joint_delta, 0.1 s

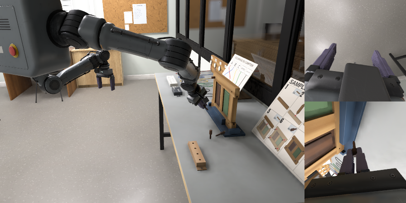R joints 49 69 -76 85 -25 -24 24, 583 -522 79, 62 -15 -77, -69 37 -63, 12. L joints 23 -9 -9 87 -14 -111 25, 533 102 112, 0 0 -100, 0 -100 0, 94. Torso joints 495. Base. Camera -568 -884 578, 80 47 -37, 50 -87 -4

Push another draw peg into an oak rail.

R521434430478604375354488 L500500500499500501500500 B500500500
